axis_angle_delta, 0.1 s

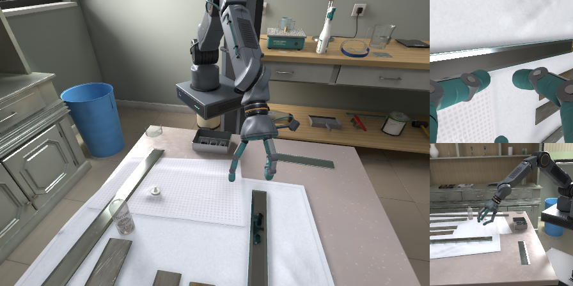R 318 700 135, 26 57 -78, 89 18 43, 66, tips 0 -21 146, 18 10 147, -71 41 146. Camera 657 985 546, -45 -67 -59, -83 56 0

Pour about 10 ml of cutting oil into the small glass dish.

position: 7.0 -0.8 1.5; rotation: 0.81 -0.59 0.05 9.9; gripper: 6.6; thumb: 0.0 0.0 0.0; index: 0.0 0.0 0.0; middle: 0.0 0.0 0.0
